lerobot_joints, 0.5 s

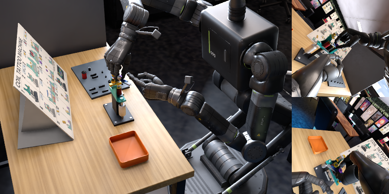R joints 122 25 -94 99 82 -67 49, 527 2 1014, 4 -2 -100, 87 49 3, 1, tips 16 35 124, 16 57 125, 7 45 63, -11 43 56, -22 41 51. L joints 16 13 -23 131 49 -38 72, 416 -34 976, 0 -99 13, -100 0 -2, 0, tips 33 -78 95, 28 -110 121, 6 -40 64, -10 -38 59, -22 -38 54. Torso joints 192. Base. Camera 916 1040 1798, -34 -71 -62, -90 43 0
{"right_j1.pos": 122.1, "right_j2.pos": 25.3, "right_j3.pos": -93.8, "right_j4.pos": 99.5, "right_j5.pos": 82.1, "right_j6.pos": -67.1, "right_j7.pos": 49.3, "right_grip.pos": 1, "right_thumb_x.pos": 15.8, "right_thumb_y.pos": 34.9, "right_thumb_z.pos": 123.7, "right_index_x.pos": 16.0, "right_index_y.pos": 56.8, "right_index_z.pos": 125.1, "right_middle_x.pos": 6.5, "right_middle_y.pos": 44.8, "right_middle_z.pos": 62.6, "right_ring_x.pos": -10.6, "right_ring_y.pos": 42.6, "right_ring_z.pos": 55.9, "right_little_x.pos": -21.8, "right_little_y.pos": 41.5, "right_little_z.pos": 50.9, "left_j1.pos": 15.6, "left_j2.pos": 12.7, "left_j3.pos": -22.7, "left_j4.pos": 131.4, "left_j5.pos": 49.0, "left_j6.pos": -38.3, "left_j7.pos": 72.0, "left_grip.pos": 0, "left_thumb_x.pos": 33.0, "left_thumb_y.pos": -77.7, "left_thumb_z.pos": 94.5, "left_index_x.pos": 28.5, "left_index_y.pos": -109.9, "left_index_z.pos": 121.4, "left_middle_x.pos": 5.6, "left_middle_y.pos": -40.0, "left_middle_z.pos": 64.4, "left_ring_x.pos": -9.7, "left_ring_y.pos": -37.8, "left_ring_z.pos": 58.9, "left_little_x.pos": -22.2, "left_little_y.pos": -37.6, "left_little_z.pos": 54.4, "t1.pos": 192.5, "forward.pos": 0.0, "left.pos": 0.0, "turn_left.pos": 0.0}

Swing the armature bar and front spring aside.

{"right_j1.pos": 116.1, "right_j2.pos": 30.1, "right_j3.pos": -87.8, "right_j4.pos": 97.5, "right_j5.pos": 93.7, "right_j6.pos": -62.2, "right_j7.pos": 17.4, "right_grip.pos": 0, "right_thumb_x.pos": 16.2, "right_thumb_y.pos": 46.9, "right_thumb_z.pos": 119.7, "right_index_x.pos": 17.7, "right_index_y.pos": 45.1, "right_index_z.pos": 120.7, "right_middle_x.pos": 6.5, "right_middle_y.pos": 44.9, "right_middle_z.pos": 62.9, "right_ring_x.pos": -10.3, "right_ring_y.pos": 42.7, "right_ring_z.pos": 55.6, "right_little_x.pos": -21.4, "right_little_y.pos": 41.3, "right_little_z.pos": 51.3, "left_j1.pos": 15.7, "left_j2.pos": 12.7, "left_j3.pos": -22.7, "left_j4.pos": 131.3, "left_j5.pos": 49.0, "left_j6.pos": -38.3, "left_j7.pos": 72.0, "left_grip.pos": 0, "left_thumb_x.pos": 33.0, "left_thumb_y.pos": -77.6, "left_thumb_z.pos": 95.1, "left_index_x.pos": 28.4, "left_index_y.pos": -109.9, "left_index_z.pos": 121.4, "left_middle_x.pos": 5.6, "left_middle_y.pos": -40.0, "left_middle_z.pos": 64.3, "left_ring_x.pos": -9.7, "left_ring_y.pos": -37.1, "left_ring_z.pos": 58.9, "left_little_x.pos": -22.0, "left_little_y.pos": -38.0, "left_little_z.pos": 54.1, "t1.pos": 192.6, "forward.pos": 0.0, "left.pos": -0.1, "turn_left.pos": 0.0}
